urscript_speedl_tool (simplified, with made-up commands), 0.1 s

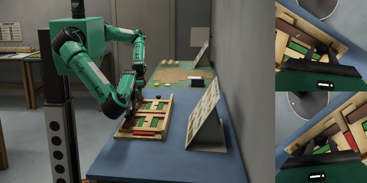R -60 603 1631, 0 100 -1, 59 1 81, 47. L -10 603 1902, 0 100 0, -18 0 98, 47. Base. Camera 681, -1 29 96, 100 3 0

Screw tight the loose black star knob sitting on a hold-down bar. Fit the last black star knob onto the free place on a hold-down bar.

right: speedl(in_tool([0.000, 0.000, 0.000, 0.00, 0.00, 0.00]), a=5)
right: rq_move(145)
left: speedl(in_tool([-0.002, -0.001, -0.008, 0.00, 0.00, 0.00]), a=5)
left: rq_move(145)
set_base([0.000, 0.000, 0.00])
